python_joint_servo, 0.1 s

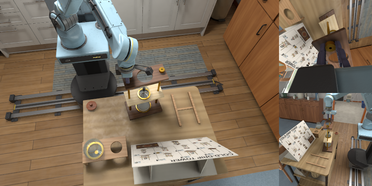R joints -42 35 -18 80 -11 79 97, 546 297 1067, 0 0 -100, -99 11 0, 23. Torso joints 530. Base. Camera 1002 275 1742, -49 8 -87, 15 99 0
arm.servo_j([-0.736, 0.610, -0.309, 1.401, -0.197, 1.373, 1.690])
arm.gripper.move(0.023)
torso.move(0.530)
base.move(0.000, 0.000, 0.000)

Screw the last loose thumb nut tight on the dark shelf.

arm.servo_j([-0.809, 0.624, -0.440, 1.410, -0.128, 1.395, 2.095])
arm.gripper.move(0.015)
